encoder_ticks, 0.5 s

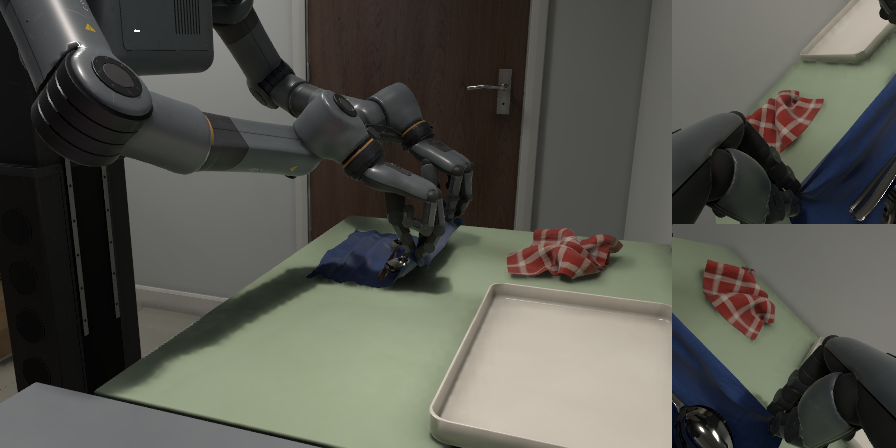R joints 40 33 -78 104 -1 -69 81, 518 27 61, 14 -1 -99, 97 19 14, 0, tips 16 38 124, 24 50 125, 6 50 124, -14 43 56. L joints -4 50 -28 116 17 -45 32, 517 249 59, 13 -1 -99, -96 26 -13, 0, tips 16 -34 125, 24 -49 125, 6 -47 125, -14 -43 56. Torso joints 725. Base. Camera 730 -837 333, -35 90 -26, 93 37 0
2502,2418,1156,3229,2042,1258,2975,0,16,38,124,24,50,125,6,50,124,-14,43,56,2004,2619,1725,3368,2246,1540,2409,0,16,-34,125,24,-49,125,6,-47,125,-14,-43,56,725,0,0,2048

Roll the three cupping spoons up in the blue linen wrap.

2415,2430,1047,3284,1767,1192,3091,0,22,77,103,22,28,114,6,33,113,-13,42,56,1756,2536,1794,3420,1998,1741,2417,0,22,-76,103,22,-28,114,6,-29,113,-13,-42,56,725,0,0,2048
